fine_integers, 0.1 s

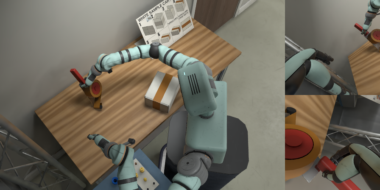R 704 -214 187, 75 -17 -64, 15 99 -9, 16, tips 13 24 105, 17 53 105, 3 52 105. L 477 174 352, 31 -15 -94, -85 39 -35, 78, tips 13 6 105, 18 -84 106, 3 -85 106. Base. Camera 197 500 1419, 11 -48 -87, -99 -16 -4
70400,-21406,18737,1241,22733,-1773,1636,1348,2381,10458,1663,5346,10526,286,5208,10469,47740,17369,35244,-15772,24591,-4484,7790,1292,606,10457,1812,-8416,10588,327,-8472,10552,0,0,0

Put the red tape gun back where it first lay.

71254,-22019,18559,2635,23438,-2463,103,1299,4878,9491,1708,3336,9726,349,4655,10258,47719,17408,35258,-15770,24591,-4505,7756,1281,605,10402,1766,-8343,10616,329,-8408,10542,-7,11,0
